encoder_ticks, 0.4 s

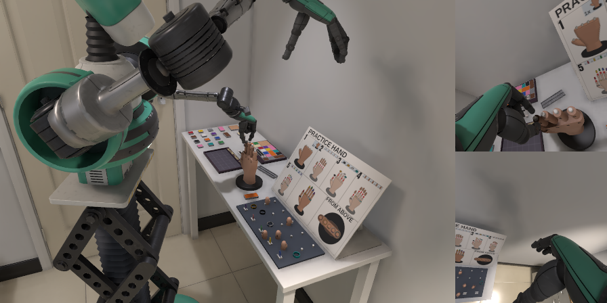R joints 123 16 -83 79 -96 95 -118, 491 14 630, 0 0 -100, 100 0 0, 96, tips 15 -12 123, 21 106 124, 4 106 125, -13 107 122, -28 104 102. L joints -33 54 23 123 25 -72 61, 359 465 194, 0 0 -100, -74 -67 0, 8, tips 15 -31 124, 15 -63 126, 7 -43 73, -10 -41 66, -21 -39 60. Torso joints 376. Base. Camera 336 -772 792, -4 88 -47, 100 5 1
3451,2235,1107,2944,960,3129,703,96,15,-12,123,21,106,124,4,106,125,-13,107,122,-28,104,102,1668,2665,2306,3446,2330,1223,2744,8,15,-31,124,15,-63,126,7,-43,73,-10,-41,66,-21,-39,60,376,0,0,2048

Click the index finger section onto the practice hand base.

3451,2235,1107,2945,960,3129,703,96,15,-12,123,21,106,124,4,106,125,-13,107,122,-28,104,102,1663,2662,2308,3444,2330,1232,2737,3,15,-36,124,15,-57,126,6,-43,74,-10,-41,66,-21,-39,60,376,0,0,2048
